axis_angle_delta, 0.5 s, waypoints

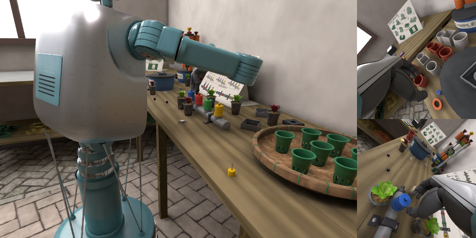R 502 -138 843, 0 0 -100, 68 74 0, 35, tips 15 22 124, 24 72 125, 6 72 125. L 666 429 919, 0 0 -100, -59 -81 0, 48, tips 15 -15 124, 24 -78 125, 6 -79 125. Base. Camera -382 -730 1078, 74 58 -34, 62 -78 1

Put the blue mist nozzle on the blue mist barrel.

right position: -3.1 0.4 -0.1; rotation: -0.49 0.87 0.05 0.2; gripper: 3.5; thumb: 0.0 0.0 0.0; index: 0.0 0.0 0.0; middle: 0.0 0.0 0.0
left position: 0.0 0.0 0.0; gripper: 4.8; thumb: 0.0 0.0 0.0; index: 0.0 0.0 0.0; middle: 0.0 0.0 0.0
base: 0.0 0.0 0.0
